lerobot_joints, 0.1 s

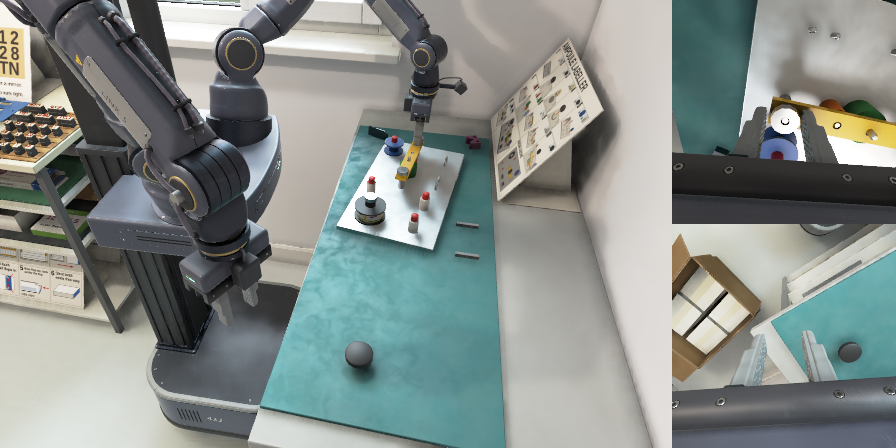R joints -23 -4 -64 120 -24 50 1, 255 -436 190, 0 0 -100, 48 88 0, 35. L joints 27 45 27 94 -51 54 -157, 501 271 77, 0 0 -100, -7 -100 0, 34. Torso joints 529. Base. Camera 461 -833 714, -12 74 -66, 99 16 0
{"right_j1.pos": -23.2, "right_j2.pos": -3.6, "right_j3.pos": -64.4, "right_j4.pos": 120.3, "right_j5.pos": -23.7, "right_j6.pos": 49.9, "right_j7.pos": 0.9, "right_grip.pos": 32, "left_j1.pos": 26.6, "left_j2.pos": 45.5, "left_j3.pos": 26.5, "left_j4.pos": 93.7, "left_j5.pos": -50.6, "left_j6.pos": 53.6, "left_j7.pos": -156.8, "left_grip.pos": 31, "t1.pos": 528.8, "forward.pos": 0.0, "left.pos": 0.0, "turn_left.pos": 0.0}

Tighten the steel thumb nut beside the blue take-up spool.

{"right_j1.pos": -23.2, "right_j2.pos": -3.6, "right_j3.pos": -64.3, "right_j4.pos": 120.3, "right_j5.pos": -23.7, "right_j6.pos": 49.9, "right_j7.pos": 0.9, "right_grip.pos": 32, "left_j1.pos": 23.0, "left_j2.pos": 44.4, "left_j3.pos": 21.2, "left_j4.pos": 93.8, "left_j5.pos": -46.6, "left_j6.pos": 51.4, "left_j7.pos": -132.7, "left_grip.pos": 31, "t1.pos": 528.8, "forward.pos": 0.1, "left.pos": 0.0, "turn_left.pos": 0.0}
